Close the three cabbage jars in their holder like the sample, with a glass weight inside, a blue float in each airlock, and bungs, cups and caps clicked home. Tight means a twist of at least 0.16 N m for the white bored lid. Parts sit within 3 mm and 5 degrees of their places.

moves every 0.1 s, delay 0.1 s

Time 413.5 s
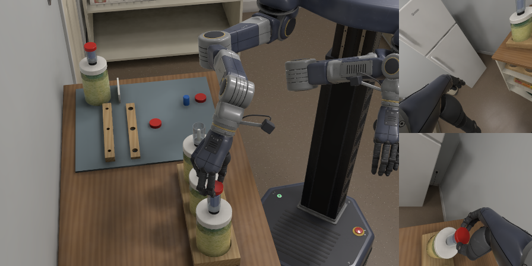C543 R512759483500600500445500417033t515521624i524569625m506570625r490542556l478542551e514726582 L620768519500600500522500598096t515512623i521394624m504394625r487393622l472396602e578752587

hold
hold
R502502501501500501500
R502505501
R501507501
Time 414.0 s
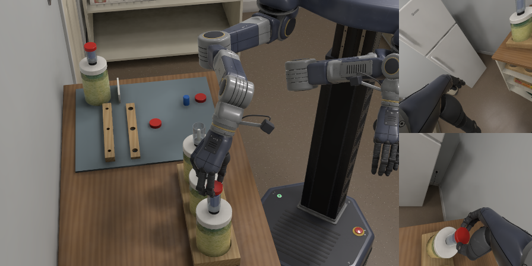C543 R512759484500600500445500417033t515521624i524569625m506570625r490542556l478542551e514726582 L620768519500600500522500598096t515512623i521394624m504394625r487393622l472396602e578752587

R501507501
R501506501
R501505501
R501505501
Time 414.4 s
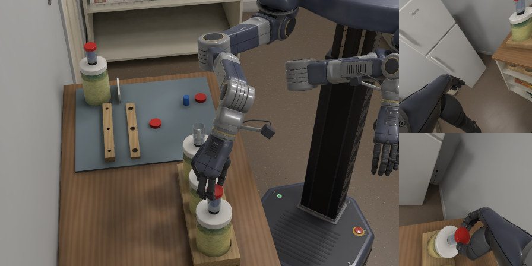C543 R512762484499600501445500417033t515521624i524569625m506570625r490542556l478542551e514728582 L620768519500600500522500598096t515512623i521394624m504394625r487393622l472396602e578752587

R501504501
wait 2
R501501501t502516497i499492498m500493498
R501500501t500505500i500498500m500498500
Rt500499500i500501500m500501500
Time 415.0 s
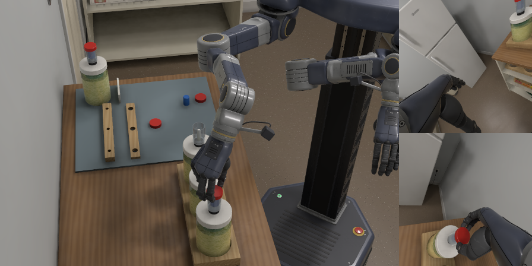C543 R512763484499600500445500417034t516520625i524569625m506570625r490542556l478542551e513729582 L620768519500600500522500598096t515512623i521394624m504394625r487393622l472396602e578752587

Rt500498500i500503500m500502500
Rt500497500i500504500m500503500
R501499501t500497500i500505500m500505500
R501495501t500494500i500508500m500509500r500498503l500499501
R502491501r500498506l501498505
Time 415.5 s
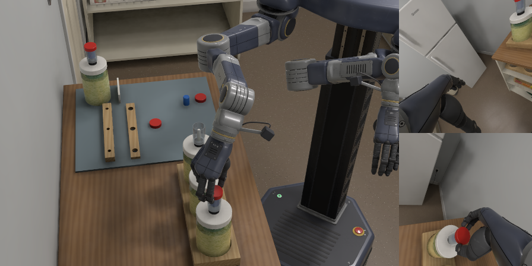C543 R511764484499600501445500417042t515517625i524574625m506574625r490542556l478542551e514729582 L620768519500600500522500598096t515512623i521394624m504394625r487393622l472396602e578752587

R504488505t500497500r500499505l500498504
R506488509r500500503l501498506e497491504
R510493516r500500502
R513499521499500499500i499501500r500500502l501500504
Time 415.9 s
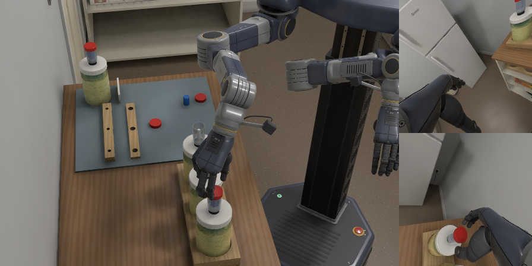C543 R513759485499600501445500417053t515512625i524580625m506581625r490541561l478540556e513726583 L620768519500600500522500598096t515512623i521394624m504394625r487393622l472396602e578752587

R509504515r500500502l500500502
R504507506r500500502
R502508501r500500502
R501507500r500500502
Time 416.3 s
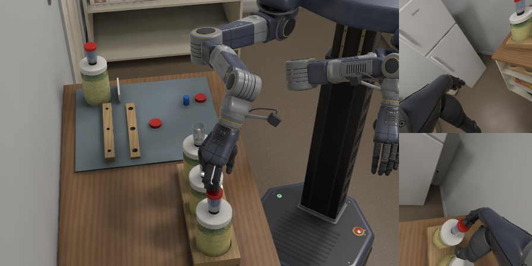C543 R516760491500600499445499417053t515512625i523581625m506581625r490541564l479539559e508727587 L620768519500600500522500598096t515512623i521394624m504394625r487393622l472396602e578752587

R501508500
R501509500
R501509501i501501500m501501501
R501510501
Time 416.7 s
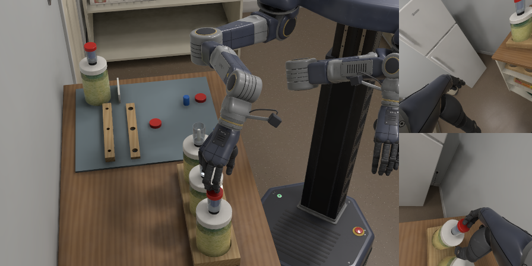C543 R516761491499600498445498417053t515512625i523580625m506580624r490540566l479539559e508728588 L620768520500600500522500598096t515512623i521394624m504394625r487393622l472396602e578752587

hold
R501511501m500501502
Ri500501501
R501511501
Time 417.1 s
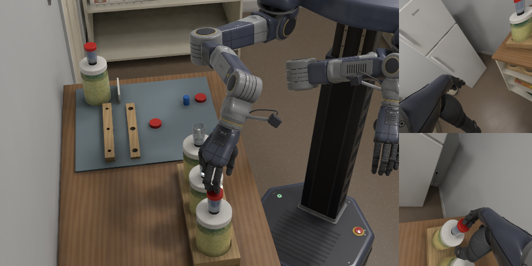C543 R516761491499600497445497417053t515512625i524580625m506580624r490540566l479539559e508728588 L620768519500600500522500598096t515512623i521394624m504394625r487393622l472396602e578752587

hold
Rm500502502
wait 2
R501506501
R501501501i501502500m501502502
